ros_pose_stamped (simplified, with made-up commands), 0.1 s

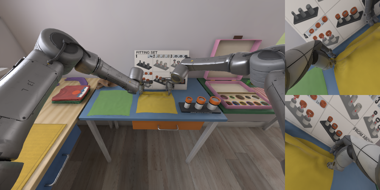R 785 -197 783, 0 0 -100, 100 -7 0, 34, tips 14 26 134, 26 75 135, 7 76 135, -11 44 72. L 774 11 777, 0 -1 -100, -100 7 0, 0, tips 19 -52 131, 29 -60 136, 5 -54 133, -11 -47 60. Base. Head 0 38. Camera 142 -1 1256, 78 0 -62, 0 -100 0
right_pose: {position: {x: 0.7848, y: -0.1968, z: 0.7833}, orientation: {x: 0.732, y: 0.682, z: 0.002, w: 0.001}}
right_gripper: {position: 0.0336}
right_thumb: {thumb_x: 0.0145, thumb_y: 0.0258, thumb_z: 0.1343}
right_index: {index_x: 0.0256, index_y: 0.0753, index_z: 0.1352}
right_middle: {middle_x: 0.0066, middle_y: 0.0759, middle_z: 0.1352}
right_ring: {ring_x: -0.0107, ring_y: 0.0436, ring_z: 0.0716}
left_pose: {position: {x: 0.7739, y: 0.0107, z: 0.7768}, orientation: {x: 0.683, y: -0.731, z: 0.003, w: 0.001}}
left_gripper: {position: 0.0000}
left_thumb: {thumb_x: 0.0191, thumb_y: -0.0521, thumb_z: 0.1313}
left_index: {index_x: 0.0287, index_y: -0.0604, index_z: 0.1362}
left_middle: {middle_x: 0.0052, middle_y: -0.0542, middle_z: 0.1334}
left_ring: {ring_x: -0.0108, ring_y: -0.0468, ring_z: 0.0602}
base: {forward: 0.0000, left: 0.0000, turn_left: 0.000}
head: {pan: 0.001, tilt: 0.663}

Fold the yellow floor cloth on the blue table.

right_pose: {position: {x: 0.7830, y: -0.1965, z: 0.7761}, orientation: {x: 0.732, y: 0.682, z: 0.002, w: 0.001}}
right_gripper: {position: 0.0332}
right_thumb: {thumb_x: 0.0147, thumb_y: 0.0260, thumb_z: 0.1338}
right_index: {index_x: 0.0256, index_y: 0.0754, index_z: 0.1352}
right_middle: {middle_x: 0.0066, middle_y: 0.0760, middle_z: 0.1351}
right_ring: {ring_x: -0.0106, ring_y: 0.0436, ring_z: 0.0717}
left_pose: {position: {x: 0.7738, y: 0.0110, z: 0.7743}, orientation: {x: 0.682, y: -0.731, z: 0.000, w: 0.001}}
left_thumb: {thumb_x: 0.0232, thumb_y: -0.0856, thumb_z: 0.1098}
left_index: {index_x: 0.0201, index_y: -0.0360, index_z: 0.1248}
left_middle: {middle_x: 0.0053, middle_y: -0.0375, middle_z: 0.1230}
left_ring: {ring_x: -0.0108, ring_y: -0.0469, ring_z: 0.0601}
base: {forward: 0.0000, left: 0.0001, turn_left: 0.000}
